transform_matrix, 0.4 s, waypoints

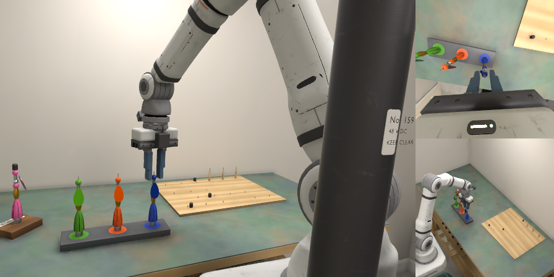R 488 201 161, 0 0 -100, 34 -94 0, 22. Base. Camera -245 342 376, 92 -36 -15, -35 -93 6
matrix: 0.940 0.342 -0.002 0.488 0.342 -0.940 -0.001 0.201 -0.002 0.000 -1.000 0.161; gripper: 0.022
base: 0.000 0.000 0.000

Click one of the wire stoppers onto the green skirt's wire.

matrix: 0.940 0.342 -0.002 0.488 0.342 -0.940 -0.001 0.201 -0.002 0.000 -1.000 0.178; gripper: 0.024
